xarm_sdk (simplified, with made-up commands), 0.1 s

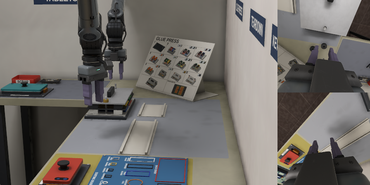R 48 -301 142, 0 0 -100, 52 85 0, 43. L 34 234 106, 0 0 -100, -100 1 0, 36. Base. Camera 380 -1779 556, -12 96 -25, 99 12 -1
right.set_servo_cartesian([48.2, -301.3, 141.9, 179.9, -0.1, 148.4])
right.set_gripper_position(392)
left.set_servo_cartesian([34.2, 234.0, 105.6, -179.9, 0.0, -90.3])
left.set_gripper_position(327)
base.move(0.0, 0.0, 0.0)

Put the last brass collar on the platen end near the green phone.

right.set_servo_cartesian([48.1, -301.2, 141.9, 180.0, 0.0, 148.4])
left.set_servo_cartesian([33.0, 286.5, 96.3, -180.0, 0.2, -90.4])
base.move(-0.1, -0.1, 0.0)
